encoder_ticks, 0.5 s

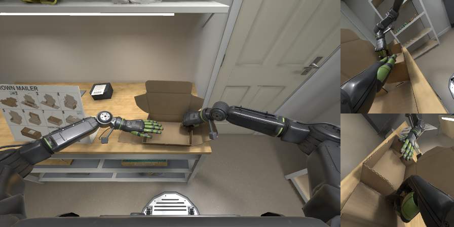R joints 68 48 -87 105 77 -40 -31, 474 -101 892, 28 -1 -96, 14 99 3, 0, tips 14 35 106, 20 49 106, 7 46 60, -10 42 56, -22 41 51. L joints 48 54 -69 94 124 -50 -77, 417 133 875, -1 -37 -93, -6 93 -37, 28, tips 55 -105 72, 27 -144 97, 5 -153 102, -18 -145 97, -40 -123 85. Torso joints 455. Base. Head 0 48. Camera 97 1 1423, 67 0 -74, 0 -100 0
2822,2589,1063,3241,2919,1591,1697,0,14,35,106,20,49,106,7,46,60,-10,42,56,-22,41,51,2598,2662,1260,3119,3464,1482,1177,28,55,-105,72,27,-144,97,5,-153,102,-18,-145,97,-40,-123,85,455,0,0,2048,2047,2594

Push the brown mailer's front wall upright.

2810,2587,1057,3226,2931,1598,1680,0,19,49,98,22,39,100,6,46,63,-10,42,57,-21,41,51,2604,2603,1248,3019,3486,1417,1194,31,55,-103,77,27,-144,97,5,-154,102,-18,-144,97,-40,-123,86,455,0,0,2048,2047,2593
